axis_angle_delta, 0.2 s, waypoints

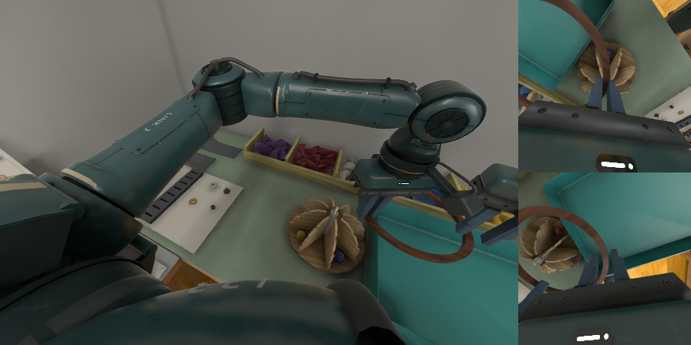R 408 -244 1040, 0 0 -100, -17 -98 0, 24. L 385 -73 1026, 0 0 -100, -45 89 0, 10. Base. Head 26 43. Camera 104 36 1325, 66 32 -68, 44 -90 0

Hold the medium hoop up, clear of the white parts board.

right position: 0.0 -0.1 -1.2; rotation: -0.42 0.91 0.00 0.4
left position: 0.0 0.0 0.0; rotation: -0.50 -0.30 0.81 0.3; gripper: 0.0
base: 0.0 -0.1 0.0
head: -0.1 -0.2
